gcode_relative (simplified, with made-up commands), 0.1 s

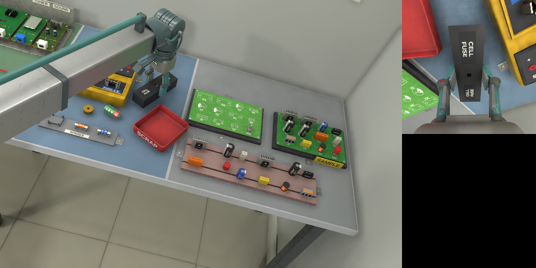R 936 -420 43, 0 0 -100, 49 87 0, 45. Camera 56 -510 895, 66 -7 -75, 16 -96 23

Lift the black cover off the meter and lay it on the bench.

G91 G1 X0.0 Y0.1 Z-2.3 A0.0 B0.0 C0.0 S39.2
